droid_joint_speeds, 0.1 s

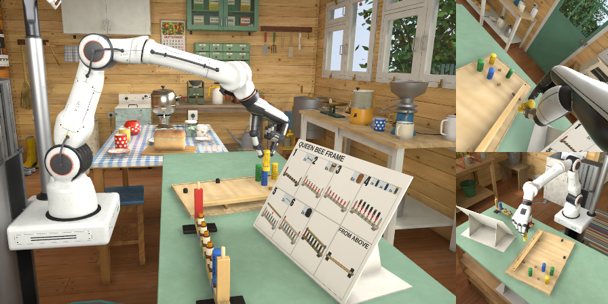R joints 9 13 91 11 50 -53, 710 -27 197, 2 0 -100, 95 30 2, 9, tips 21 44 176, 22 84 178, 9 64 89, -14 60 80, -31 60 72. Torso joints 397. Base. Camera 386 -1229 486, 15 96 -23, 99 -15 1

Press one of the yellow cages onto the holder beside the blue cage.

[0.46, -0.15, 0.15, 0.21, 0.23, -0.63, 1.00, 0.000, 0.000, 0.000, 0.000, 0.000, 0.000, 0.000, 0.000, 0.000, 0.000, 0.000, 0.000, 0.000, 0.000, 0.000, 0.000, 0.000, 0.000, 0.00]
